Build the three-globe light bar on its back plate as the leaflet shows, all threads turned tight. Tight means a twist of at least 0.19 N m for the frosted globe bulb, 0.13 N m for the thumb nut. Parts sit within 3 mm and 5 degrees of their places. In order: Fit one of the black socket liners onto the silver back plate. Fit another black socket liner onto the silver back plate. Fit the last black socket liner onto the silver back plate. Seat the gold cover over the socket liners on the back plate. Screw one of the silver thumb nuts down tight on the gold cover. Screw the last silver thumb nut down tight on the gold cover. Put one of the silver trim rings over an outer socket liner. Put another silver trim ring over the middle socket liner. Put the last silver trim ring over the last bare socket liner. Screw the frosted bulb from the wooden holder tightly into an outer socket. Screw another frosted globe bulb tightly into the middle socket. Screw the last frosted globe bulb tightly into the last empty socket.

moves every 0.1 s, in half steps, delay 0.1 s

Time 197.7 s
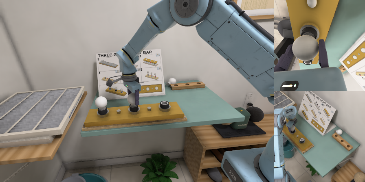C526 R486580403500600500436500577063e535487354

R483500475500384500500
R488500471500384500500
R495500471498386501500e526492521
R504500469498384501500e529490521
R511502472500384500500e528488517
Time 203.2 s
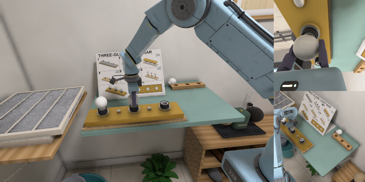C526 R491581404499600501500499600054e532487348

R522500493499606498500
R515500494497578500500
R511500494498556501500
R508498494500548500500
R506500495498540501500
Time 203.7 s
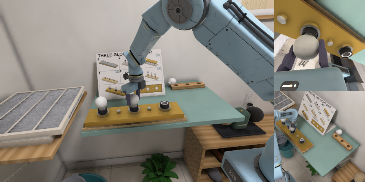C526 R496581402500600501571499571054e528487340

R504498499498522501500
R501498502
hold
hold
R500498503500502500512
hold
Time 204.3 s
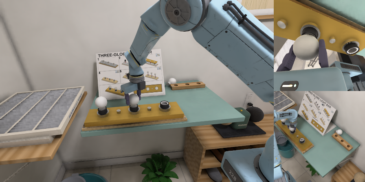C526 R496581401500600501580499561054e527487338

hold
R500500500
hold
hold
R504500502
R506494505
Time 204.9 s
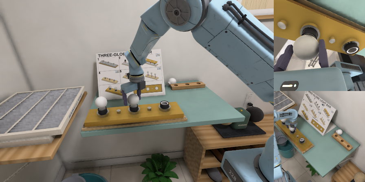C526 R496581402500600501580499560066e527487338

R505470504
R505444504498496501497
R523434507501478504500
R548436517504460509500
R567454525506452511500
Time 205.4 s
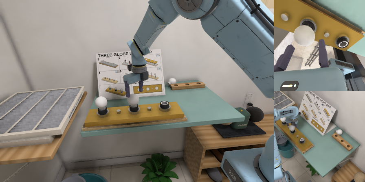C526 R502567404496600502569501572066e537478338

R575476533504450509500
R575492549504450509500
R570498560507450510500
R560504570509450508500
R553508573509452508500
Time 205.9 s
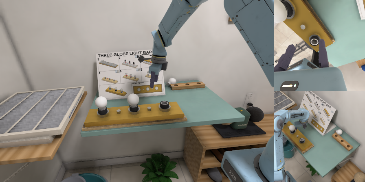C526 R522564418486599504528500596063e552472349

R548512577510450510500
R545514579513450510500e546516568
R542514579513452508500e546520568
R541514577513452508500
R538516577514450509500
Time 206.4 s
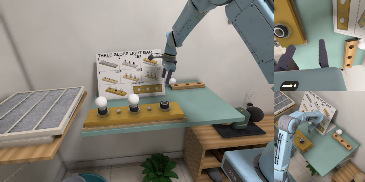C526 R533568437477597506486491599063e562475364

R536516578516452508500
R534518577518452507500
R531520577519452508500
R531522577519452508500
R528522577520454507500
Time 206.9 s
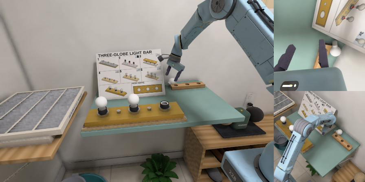C526 R543573458467594507445474580063e574485382

R528524577522454506500
R530524575523454507500
R531524574523454507500
R533524573524456505500
R527522562521464504500
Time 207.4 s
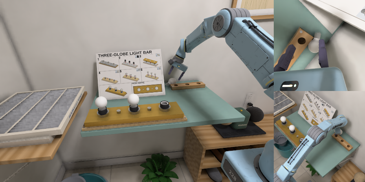C526 R552579479457590510420458542063e586502398

R522518549516472505500
R512510526510484503500
R504504509
hold
R499500498500500500500
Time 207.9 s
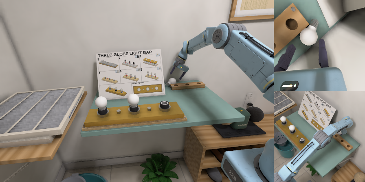C526 R556582488454588511415453522063e591515405

hold
R498502501
R498518511502500499500
R496534518503500498500
R486546515504500499500
